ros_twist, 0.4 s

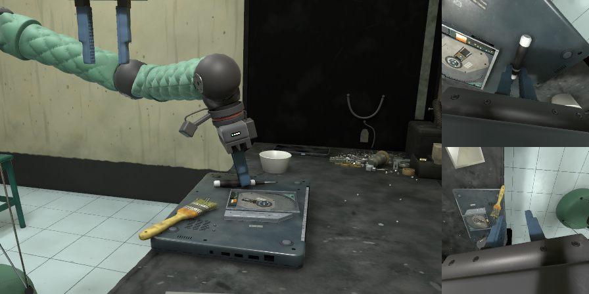R 863 -357 286, 0 0 -100, -97 -26 0, 36. L 1005 -105 44, 24 11 -97, -40 92 0, 14. Camera 1162 -847 292, -26 94 -24, 96 27 0

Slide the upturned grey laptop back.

right_twist: {linear: {x: 0.000, y: 0.000, z: 0.000}, angular: {x: 0.00, y: 0.00, z: 0.00}}
right_gripper: {position: 0.036}
left_twist: {linear: {x: 0.000, y: -0.001, z: -0.001}, angular: {x: 0.01, y: 0.00, z: 0.00}}
left_gripper: {position: 0.034}
